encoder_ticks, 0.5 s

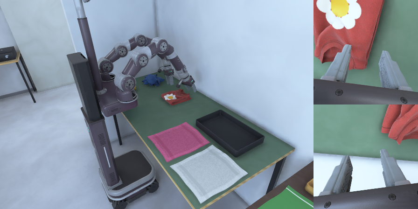R joints -5 46 15 86 -28 6 17, 612 -147 899, 47 0 -88, -22 97 -12, 50. L joints -7 56 4 77 20 43 -12, 555 76 890, -1 -24 -97, 7 97 -23, 50. Torso joints 722. Base. Camera -292 -1237 1629, 40 76 -52, 86 -51 -7
1986,2568,2215,3029,1735,2118,2246,50,1969,2688,2091,2924,2275,2540,1916,50,722,0,0,2048

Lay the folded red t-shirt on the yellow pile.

1975,2572,2241,2951,2191,2362,2099,50,1969,2699,2059,2944,2275,2540,1916,50,719,0,0,2048
